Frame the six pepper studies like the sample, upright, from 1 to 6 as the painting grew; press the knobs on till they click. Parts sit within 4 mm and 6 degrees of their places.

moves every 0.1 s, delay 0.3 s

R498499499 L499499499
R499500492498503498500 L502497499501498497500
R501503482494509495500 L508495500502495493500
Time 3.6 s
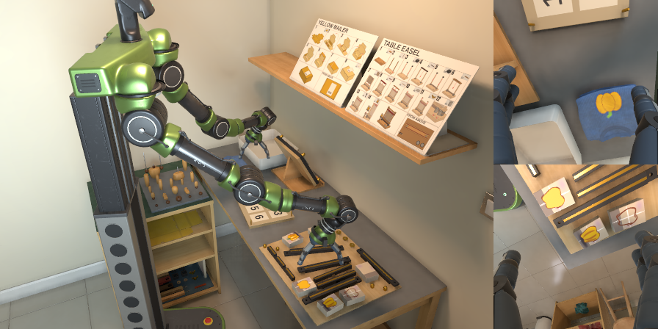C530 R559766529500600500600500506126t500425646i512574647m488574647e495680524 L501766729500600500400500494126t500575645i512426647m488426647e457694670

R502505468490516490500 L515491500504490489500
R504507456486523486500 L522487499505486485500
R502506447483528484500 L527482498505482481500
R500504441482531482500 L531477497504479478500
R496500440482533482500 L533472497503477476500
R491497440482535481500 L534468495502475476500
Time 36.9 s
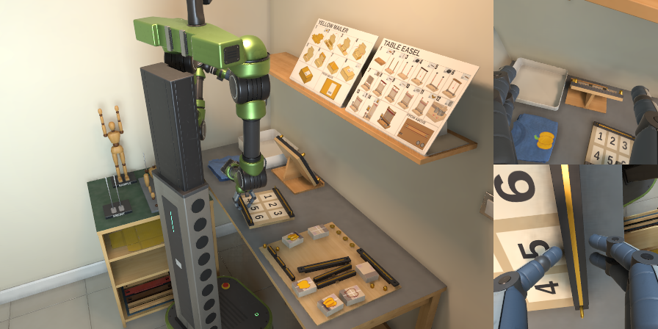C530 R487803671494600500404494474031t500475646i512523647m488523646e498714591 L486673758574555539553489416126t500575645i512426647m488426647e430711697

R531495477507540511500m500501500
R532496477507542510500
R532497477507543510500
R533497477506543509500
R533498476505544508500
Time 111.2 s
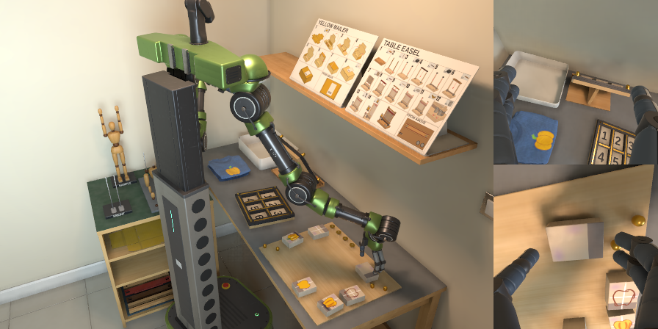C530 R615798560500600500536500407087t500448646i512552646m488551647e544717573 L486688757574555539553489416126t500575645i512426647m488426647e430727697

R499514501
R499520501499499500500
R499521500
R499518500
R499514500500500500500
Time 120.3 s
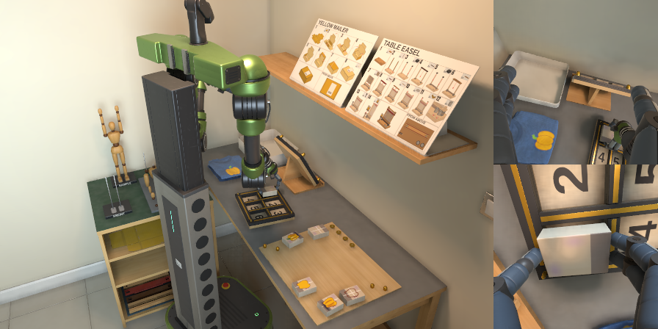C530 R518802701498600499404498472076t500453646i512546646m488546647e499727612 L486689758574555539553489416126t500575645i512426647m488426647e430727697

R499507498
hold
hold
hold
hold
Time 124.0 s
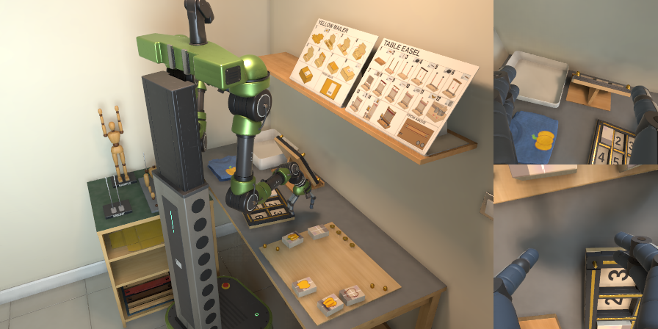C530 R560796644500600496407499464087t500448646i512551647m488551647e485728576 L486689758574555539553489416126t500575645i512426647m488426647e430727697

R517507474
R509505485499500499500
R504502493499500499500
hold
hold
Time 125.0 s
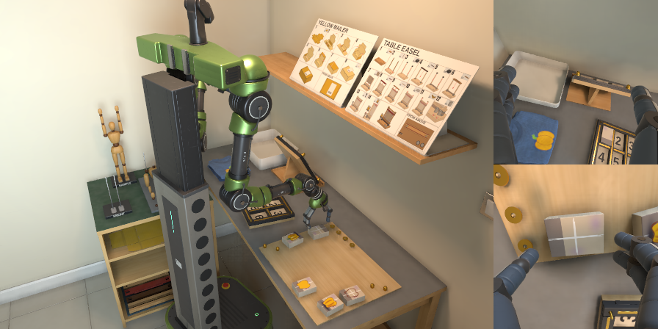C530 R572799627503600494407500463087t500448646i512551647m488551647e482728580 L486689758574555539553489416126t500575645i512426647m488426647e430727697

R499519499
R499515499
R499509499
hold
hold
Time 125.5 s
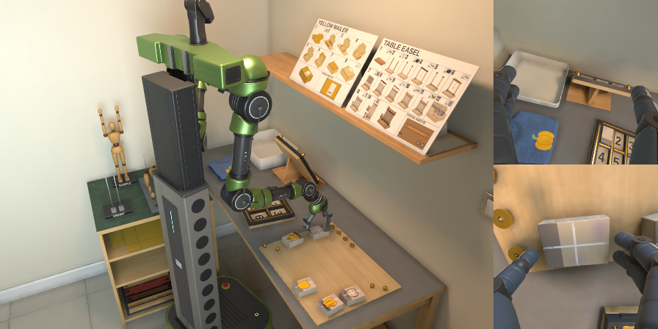C530 R572806626503600493407500463087t500448646i512551647m488551647e483728581 L486689758574555539553489416126t500575645i512426647m488426647e430727697

R500500500t500504500i500496500m500496500
Ri500495500m500495500
Rt500505500i500495500m500495500
Rt500502500i500498500m500498500
Rt500506500i500496500m500495500
Rt500509500i500493500m500493500
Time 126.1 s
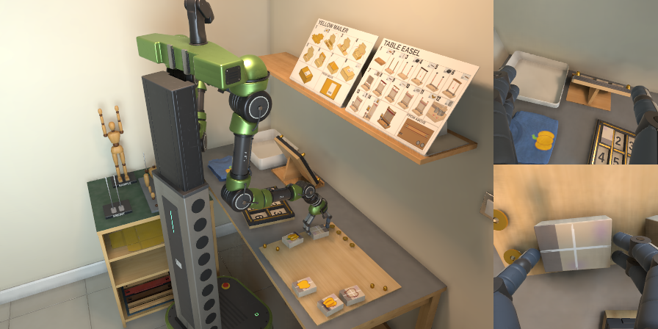C530 R572808626503600494407500463082t500450646i512549647m488549646e483728581 L486689758574555539553489416126t500575645i512426647m488426647e430727697

Rm500493500
Rt500509500i500492500m500492500
Rt500506500i500495500m500494500
Rt500504500i500496500m500496500
Rt500502500i500498500m500497500
Rm500498500
Rt500501500i500499500m500499500
R500499499t500501500
R500495499
R500489499t500501500
R498481500502502501500m500499500
R497475502504506503500t500501500i500499500
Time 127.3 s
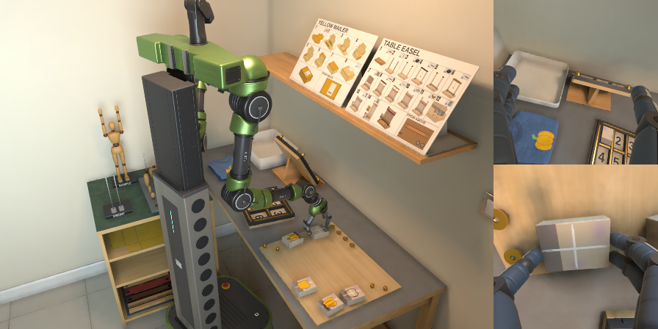C530 R572807627503600493407500463075t500453646i512545647m488545647e483728581 L486689758574555539553489416126t500575645i512426647m488426647e430727697

R495473504507512506500i500500499
R494475506510517509500t500501500i500500499
R492479508513522512500i500499500
R491482510515526514500
R490484511515529516500i500499501
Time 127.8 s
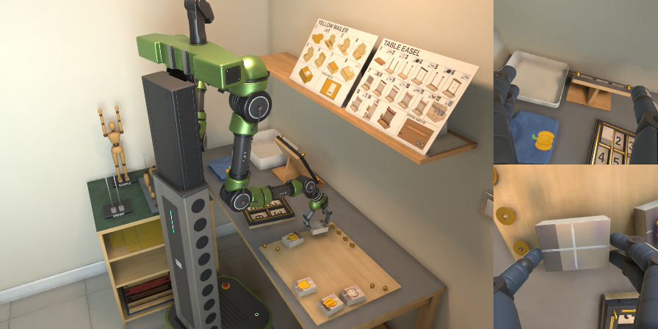C530 R571800627499600498405498469075t500453646i512545646m488545647e482728580 L486689758574555539553489416126t500575645i512426647m488426647e430727697

R489486512516531517500t500501500
R488488512516532518500m500499500
R487489513516534519500t500503500i500498500
R486491513514535521500t500504500i500497500m500498500
R486492514513535521500m500497500
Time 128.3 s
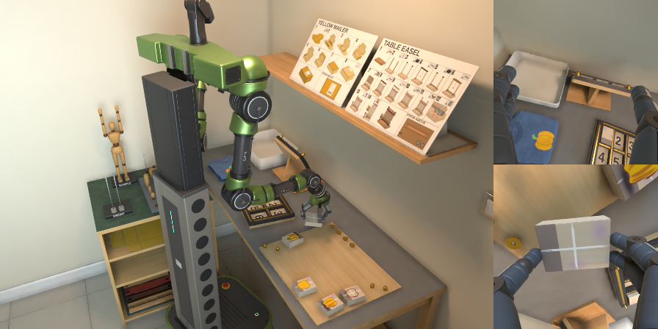C530 R567793633481595524403479507076t500453646i512546647m488545647e483728582 L486689758574555539553489416126t500575645i512426647m488426647e430727697

R486493515512535522500
R485493515511536522500t500502500i500498500m500498500
R484494516510536523500
R483495516509536523500i500499500
R483495517507536524500t500501500m500499500
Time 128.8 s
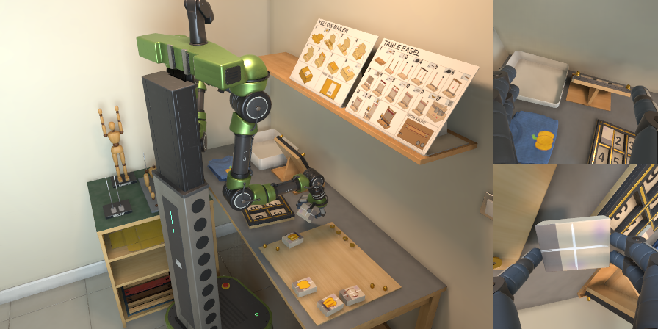C530 R561790639473582551425449543075t500453646i512545647m488545647e484728584 L486689758574555539553489416126t500575645i512426647m488426647e430727697

R482496518506536524500
R481496520503536524500
R480497521501536525500
R479497522499536525500t500502500
R478497523497536525500
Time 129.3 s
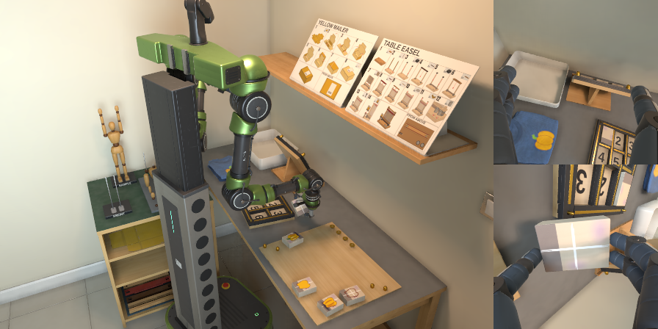C530 R554788647480569570472428563076t500453646i512545647m488545647e483728583 L486689758574555539553489416126t500575645i512426647m488426647e430727697

R476498525494535524500
R475499527491535524500
R474500529488534523500
R474500531485534523500
R473502532482534521500
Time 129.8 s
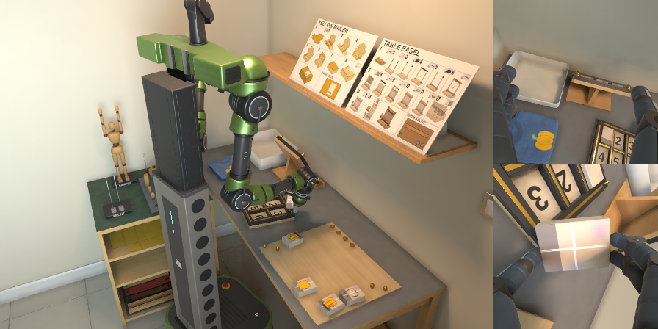C530 R547787655491567573523430567076t500453646i512545647m488545647e483728581 L486689758574555539553489416126t500575645i512426647m488426647e430727697

R472503532480533520500
R471505533477532518500
R472507532475531517500
R473510532473530515500
R475513530472528513500m500498500
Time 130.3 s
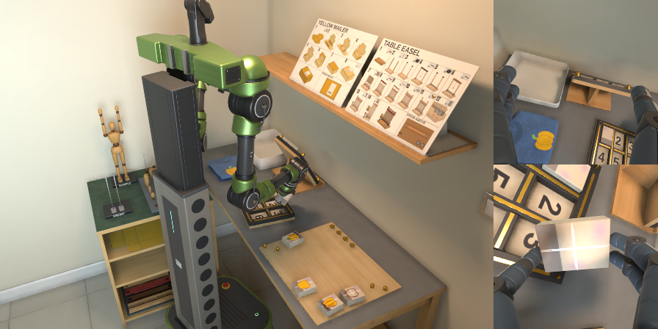C530 R535788669502583555572461557076t500453646i512545647m488545647e492729582 L486689758574555539553489416126t500575645i512426647m488426647e430727697

R478515526473524511500
R482517522475519509500
R487518515479513507500
R492519510484508505500
R495514505
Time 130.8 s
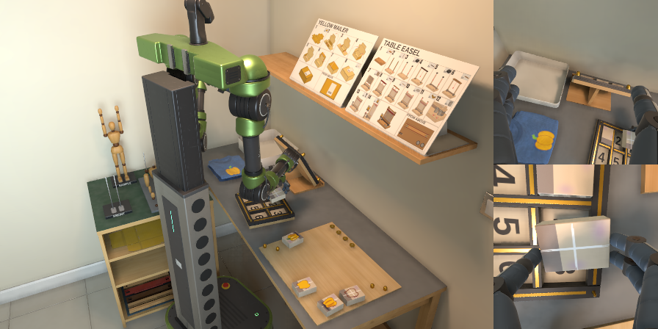C530 R527793679502597524592489537076t500453646i512545647m488545647e501730594 L486689758574555539553489416126t500575645i512426647m488426647e430727697

hold
R499502499499501501500
hold
hold
R500500499500500500500
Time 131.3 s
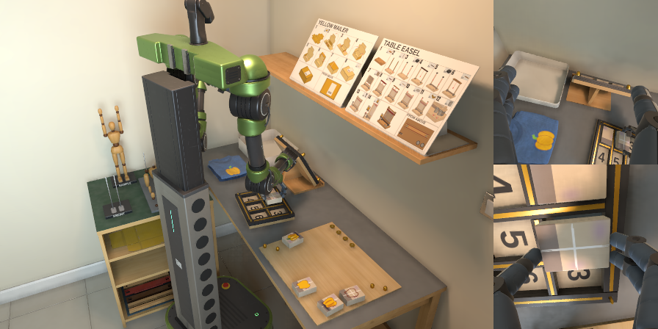C530 R524799682498600507596500529076t500453646i512545647m488545647e506728606 L486689758574555539553489416126t500575645i512426647m488426647e430727697

hold
hold
R501500499504500504500
R502500498508500508500
R502503498508500508500
R502504498
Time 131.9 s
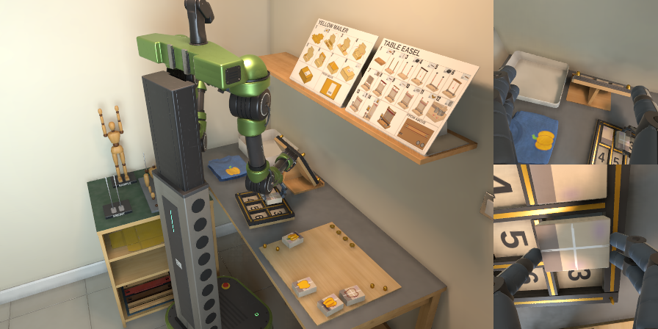C530 R524799682497600507596501529076t500453646i512545647m488545647e506728606 L486689758574555539553489416126t500575645i512426647m488426647e430727697

R502504498
R503503498
R503501498
hold
R500501499498500497500
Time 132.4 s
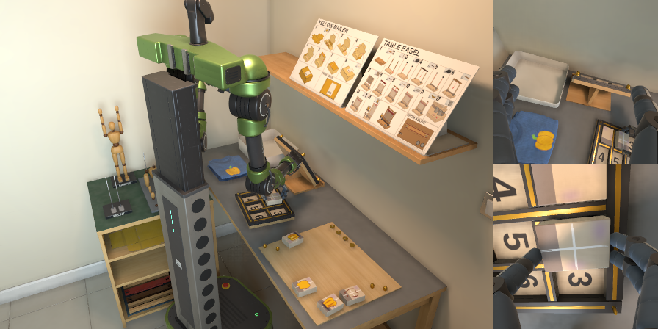C530 R524801682490599514596506529076t500453646i512545647m488545647e507728605 L486689758574555539553489416126t500575645i512426647m488426647e430727697

R499502500497500495500
R498503501495500493500
R497504501495500493500
R497505501
R496507500
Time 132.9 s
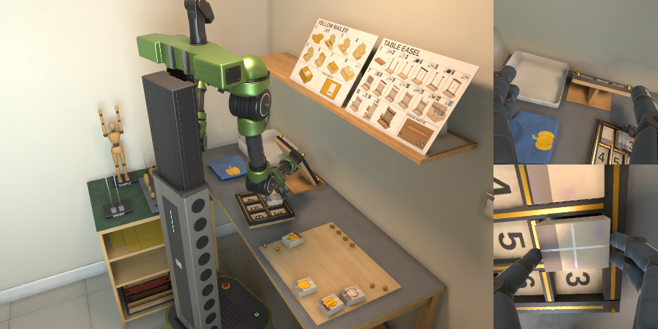C530 R525801682493599512596504529076t500453646i512545647m488545647e507728605 L486689758574555539553489416126t500575645i512426647m488426647e430727697

R497507499499500499500
R498507499
hold
hold
hold
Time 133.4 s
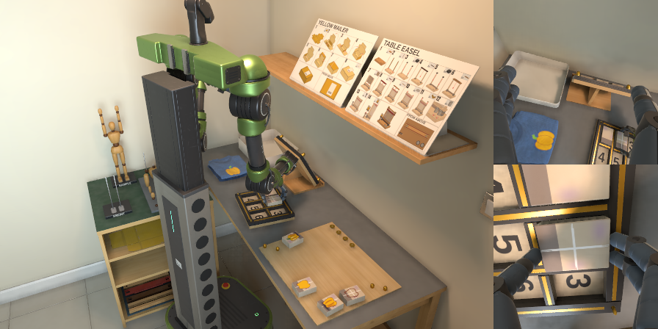C530 R524804682498600508596500529076t500453646i512545647m488545647e506728607 L486689758574555539553489416126t500575645i512426647m488426647e430727697

hold
Rm500499500
Rt500501500i500499500
Rt500499500i500501500m500501500
Rt500498500i500503500m500502500
Rt500496500i500504500m500504500
hold
Ri500503500m500503500
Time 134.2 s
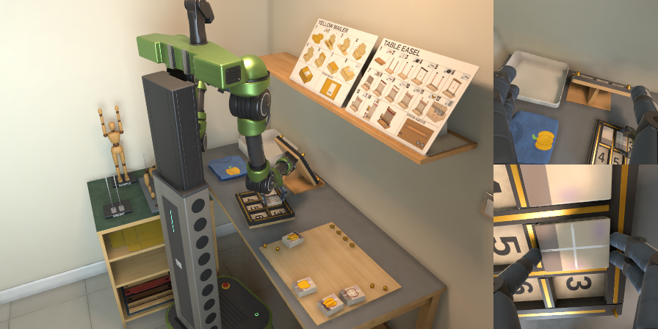C530 R524805682498600508596500529077t500452646i512546647m488546647e506728607 L486689758574555539553489416126t500575645i512426647m488426647e430727697

Rm500502500
R500499499
R500495499
R500490499
R500483498
R501478495501500499500
R508480478504499496500
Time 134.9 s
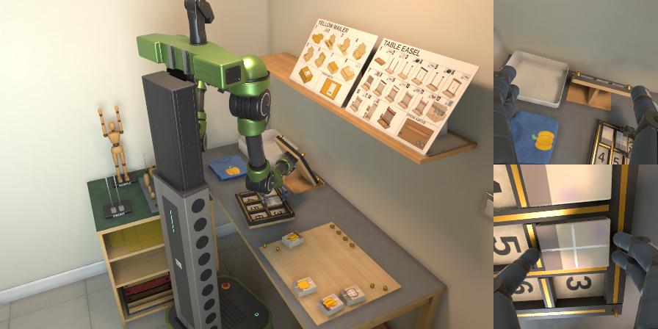C530 R524804682498600508596500529084t500449646i512550647m488550647e506728607 L486689758574555539553489416126t500575645i512426647m488426647e430727697

R516484458507497493500t500499500i500501500m500502500
R524490437509496490500
R529493424508496488500m500501500
R531495418506497488500
R533497416504499488500
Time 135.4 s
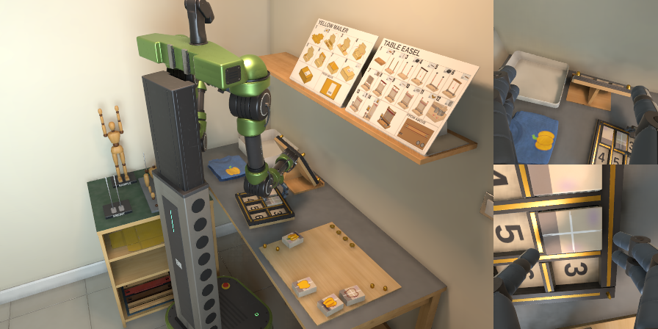C530 R527797675502599512595494530085t500448646i512551647m488551647e502730595 L486689758574555539552489416126t500575645i512426647m488426647e430727697

R533498415501501489500
R533498415499503490500
R533498415497505491500
R533499415496507492500
R534499415495509493500
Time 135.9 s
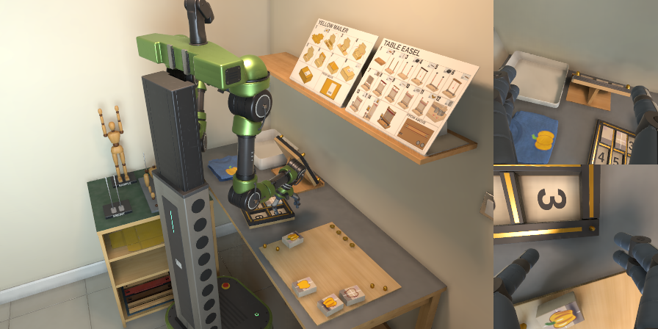C530 R541796645516597520592478531086t500448646i512551647m488551647e485728578 L486689757574555539553489416126t500575645i512426647m488426647e430727697

R534500415495510494500
R534499415494510495500
R534500415494509496500
R535500415493507498500
R535501415492505499500
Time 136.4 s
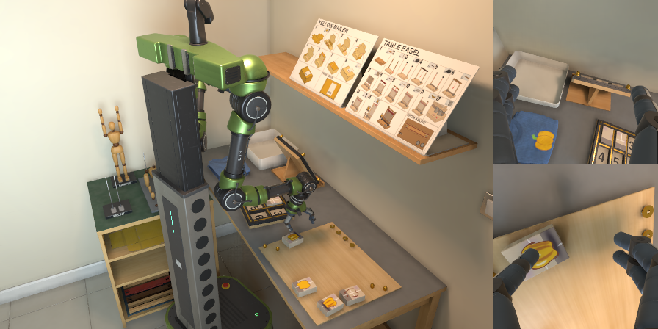C530 R555795613527595515593471523086t500448646i512551647m488551647e475727584 L486689758574555539553489416126t500575645i512426647m488426647e430727697

R535501414492502501500
R535501414492500503500
R536501414493498505500
R536502414494496507500
R537502414496493510500
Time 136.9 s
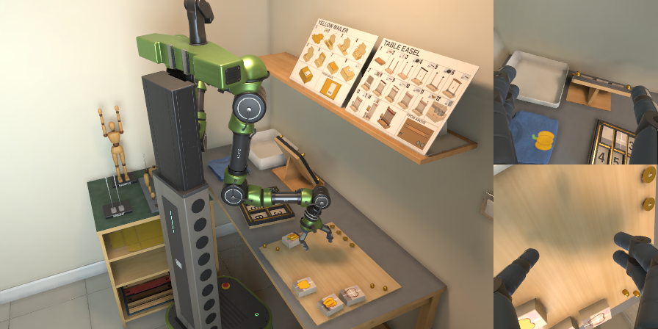C530 R569795581529595505594470519086t500448646i512551647m488551647e486729592 L486689758574555539553489416126t500575645i512426647m488426647e430727697

R536502416498491513500
R533503423500491516500
R529503432502491517500
R523504447503493516500
R517504461504494514500
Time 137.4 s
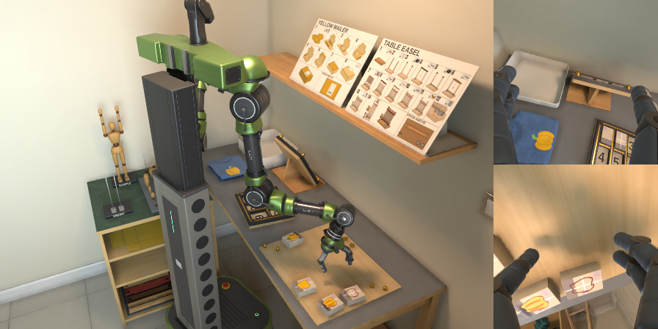C530 R583797549518598502595482527086t500448646i512551647m488551647e514728584 L486689758574555539553489416126t500575645i512426647m488426647e430727697

R510503476
R505501488501498505500
hold
hold
hold
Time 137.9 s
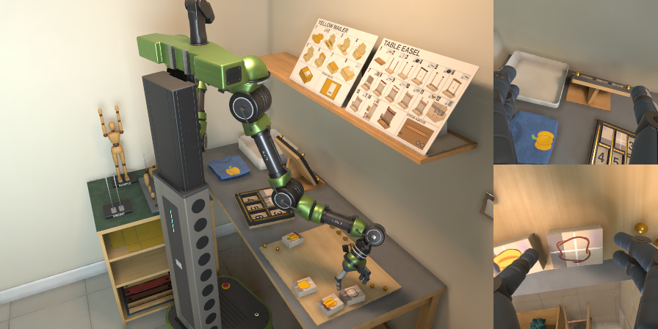C530 R591799531499600507594499535086t500448646i512551647m488551647e534721572 L486688757574555539553489416126t500575645i512426647m488426647e430727697

R499499500500500500500
R499500500t500501500
R499506500t500500499
R499512500t500500499
R499518500t500499500
R499521501
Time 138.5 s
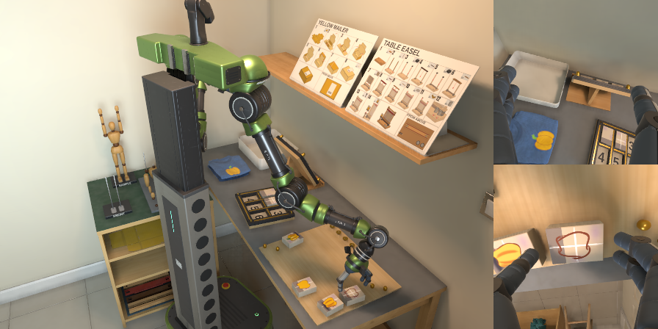C530 R591799531497600506593500536086t500448646i512551647m488551647e535721571 L486689757574555539553489416126t500575645i512426647m488426647e430727697

R499519500t500500501
R499515500
R499509500
hold
hold
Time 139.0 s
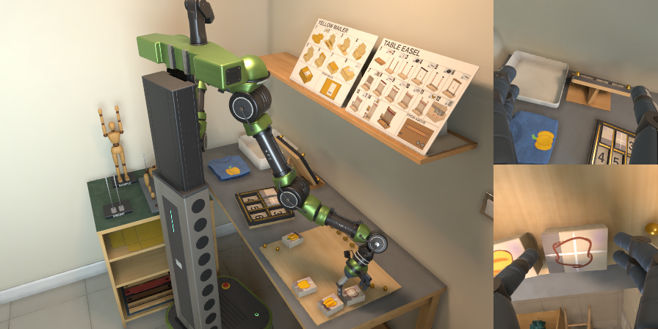C530 R591806531497600506593500536087t500448646i512551647m488551647e538719570 L486689757574555539553489416126t500575645i512426647m488426647e430727697

Rt500503500i500497500m500496500
Rt500504500i500496500m500495500
hold
Rt500501500i500499500m500499500
Rt500505500i500497500m500496500
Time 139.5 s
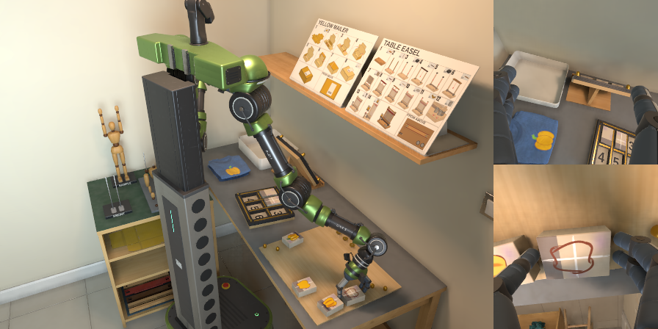C530 R591808531497600506593500536082t500450646i512549647m488549647e538719570 L486689757574555539553489416126t500575645i512426647m488426647e430727697

Rt500509500i500494500m500493500
Ri500493500
Rt500509500i500492500m500492500
Rt500508499
Rt500506500i500495500m500494500
Rt500504500i500497500m500496500
Rt500502500i500498500m500497500
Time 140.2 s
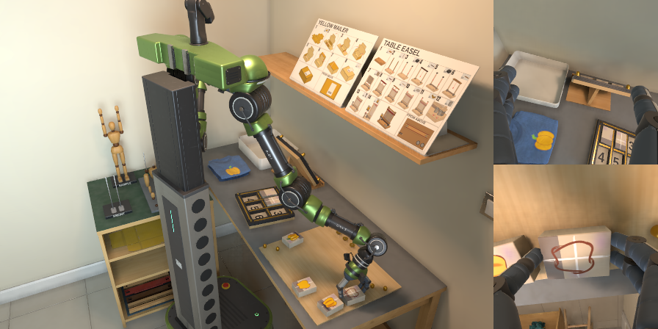C530 R591808531497600506593500536074t500454646i512545647m488545647e538719570 L486689757574555539553489416126t500575645i512426647m488426647e430727697

Rt500501500m500498500
Ri500499500
Rt500501500m500499500
hold
R498499501t500501500i500500499
hold
Rt500501500m500499500
Rt500501500
R499499500t500500499
Rm500499500
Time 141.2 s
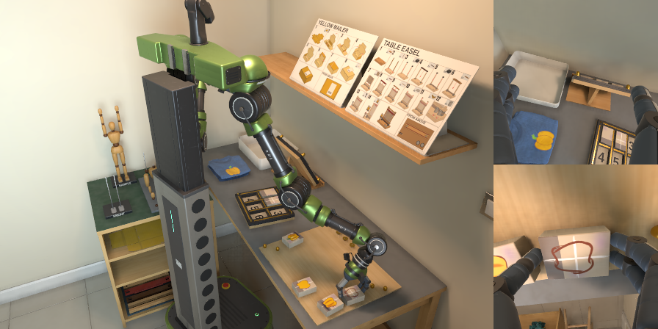C530 R591808531497600506593500536075t500453646i512546646m488545647e538719570 L486689757574555539553489416126t500575645i512426647m488426647e430727697

Rt500501500
R499497500
R499492500
R498485503499501498500
R496478507497501494500t500501500
R489474520496504490500
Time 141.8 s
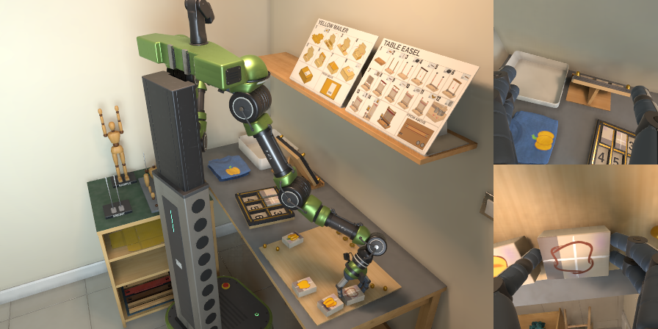C530 R591807531497600506593500536076t500453645i512546646m488546647e538719570 L486689757574555539553489416126t500575645i512426647m488426647e430727697

R482472536496508487500
R473473553497511485500
R467476567498512484500
R463480575500511484500
R462484580502510485500
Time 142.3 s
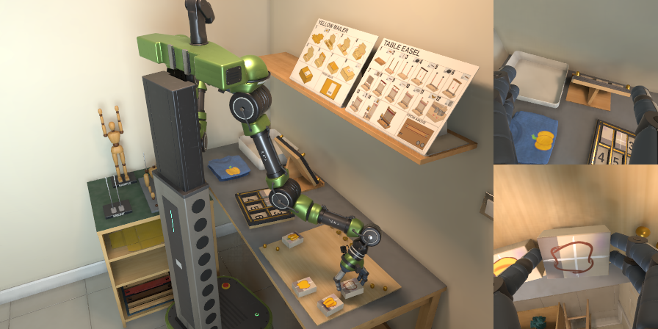C530 R588799538508600502595492531076t500452645i512546646m488546647e521727580 L486688757574555539553489416126t500575645i512426647m488426647e430727697

R461488581504509487500
R462491582506507490500
R462493581507505493500
R462494581508502496500
R462496581508500499500
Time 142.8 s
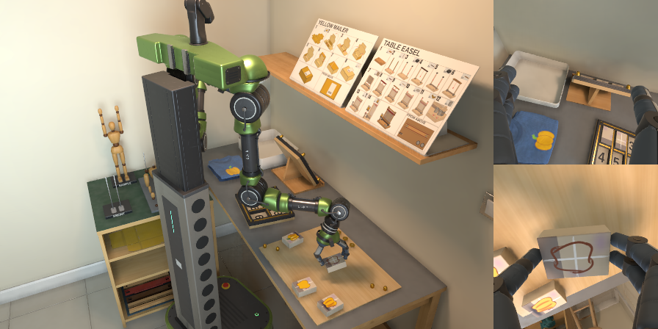C530 R575792567528596500595473517076t500452645i512546646m488546647e490729592 L486689758574555539553489416126t500575645i512426647m488426647e430727697

R462497581508497501500
R463499581508495503500
R463500581507493505500
R463502581507492507500
R464503581506491508500
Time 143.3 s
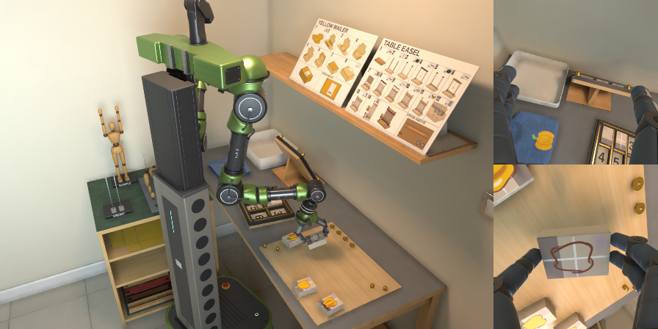C530 R560790598532595508594468513076t500452645i512546646m488546647e473726586 L486689758574555539553489416126t500575645i512426647m488426647e430727697

R464504582505491509500
R464505582503492510500
R464507582501493512500
R464509581498495513500
R467511576496497514500
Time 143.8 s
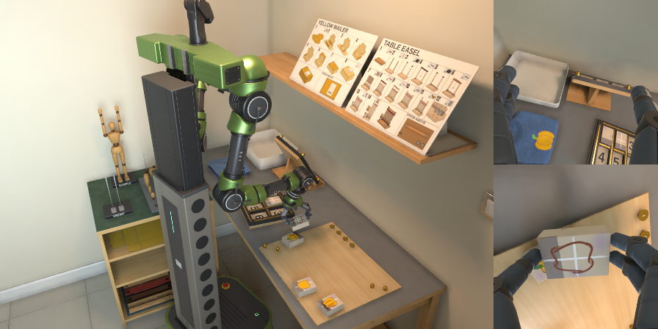C530 R546791630522596517594475521076t500452645i512546646m488546647e480727576 L486689758574555539553489416126t500575645i512426647m488426647e430727697

R470512567494498513500
R476514554493498512500
R483516539493498510500
R489514525494498508500
R494509513
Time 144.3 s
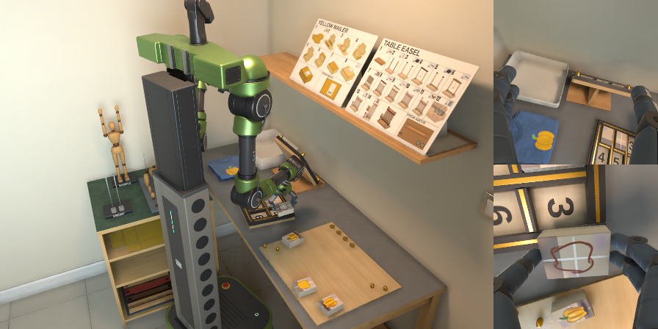C530 R533794656507599514596489526076t500452645i512546646m488546647e494730584 L486689758574555539553489416126t500575645i512426647m488426647e430727697

hold
hold
hold
hold
hold
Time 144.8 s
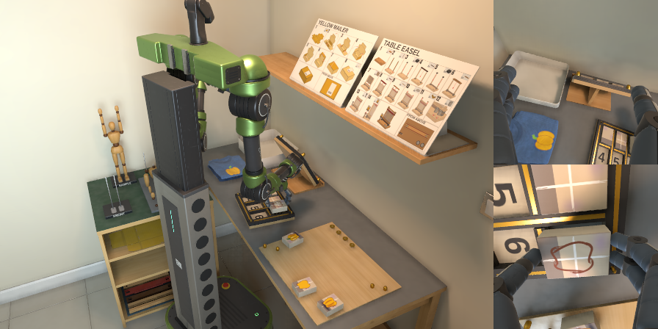C530 R528799667497600506596501529076t500452645i512546646m488546647e502730595 L486689758574555539553489416126t500575645i512426647m488426647e430727697

hold
R501500499
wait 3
R500500497504501497500
R500500495508501495500
R500502495508501495500
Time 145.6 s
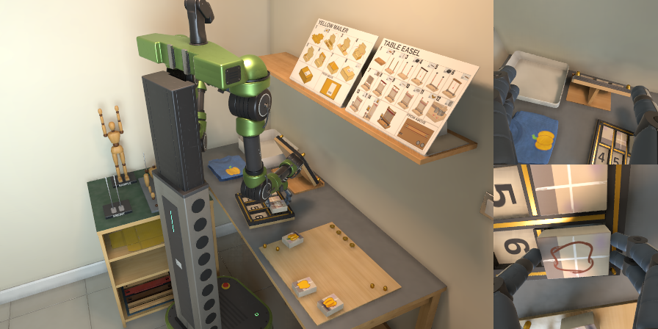C530 R528799667497600506596501529076t500452645i512546646m488546647e502730596 L486689758574555539553489416126t500575645i512426647m488426647e430727697

R500503496
R499504497
R499503497
R498502497
R499501497
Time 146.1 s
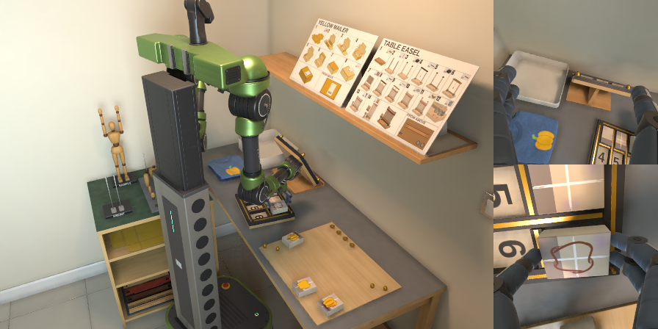C530 R528800666502599514596495528076t500452645i512546646m488546647e499730591 L486689757574555539553489416126t500575645i512426647m488426647e430727697

R499501498498500501500
R500503500495500502500
R501503502492500503500
R501504503492500503500
R501506503494500502500
